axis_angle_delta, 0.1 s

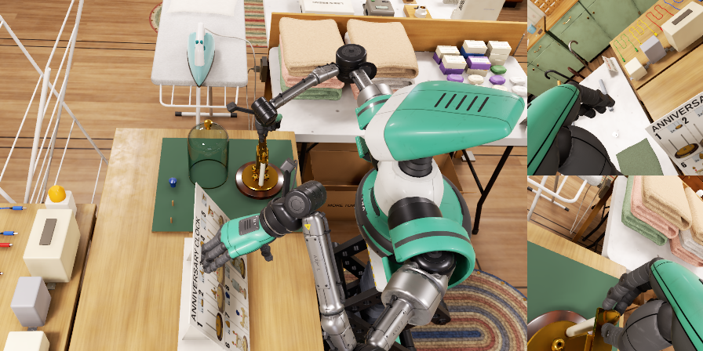R 341 -434 186, 0 1 -100, -25 -97 0, 13, tips 13 33 124, 24 60 125, 7 61 125, -9 40 61, -21 40 55. L 436 240 492, 0 0 -100, -100 0 0, 96, tips 15 12 123, 21 -106 124, 4 -106 125, -13 -107 122, -28 -104 102. Base. Camera 473 801 1336, -8 -67 -73, -100 4 7

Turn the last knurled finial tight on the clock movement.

right position: 0.0 0.0 0.0; rotation: 0.02 0.10 -0.99 0.7; gripper: 0.0; thumb: 0.5 1.6 -0.5; index: -0.2 -0.9 -0.3; middle: 0.0 -0.9 -0.4; ring: 0.0 0.0 -0.2; little: 0.0 0.0 -0.1
left position: 0.0 0.0 0.0
base: 0.0 0.0 0.0
